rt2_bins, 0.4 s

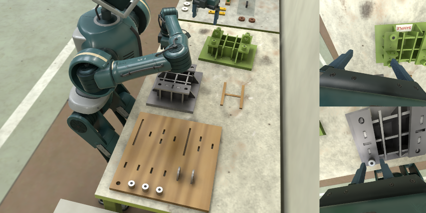R 244 142 977, 1 0 -100, 1 -100 0, 40. L 359 440 1019, -1 1 -100, 93 -36 -1, 110. Base. Camera 500 -1037 1875, -17 68 -71, 97 25 0

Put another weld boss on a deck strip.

0 144 58 136 128 128 128 161 128 128 128 128 128 128 0 128 128 128
